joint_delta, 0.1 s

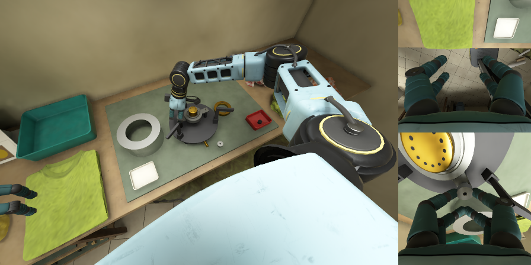R joints 78 47 -96 93 87 -64 -102, 509 -175 128, 6 22 -97, -84 54 6, 20, tips 18 -17 130, 19 19 130, -19 5 126, -19 -5 126. L joints 98 84 -84 132 -79 98 -47, 346 294 313, 0 -3 -100, -11 -99 3, 62, tips 19 39 131, 19 -39 131, -19 -39 131, -19 39 131. Torso joints 781. Base. Head -34 59. Camera 110 -38 665, 43 -29 -86, -56 -83 0

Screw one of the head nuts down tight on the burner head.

R515501482520463506678485t501529485i500458472m500471478r500529478 L501500501499502502500501t500500500i500500500m500500500r500500500 T499 B500500500
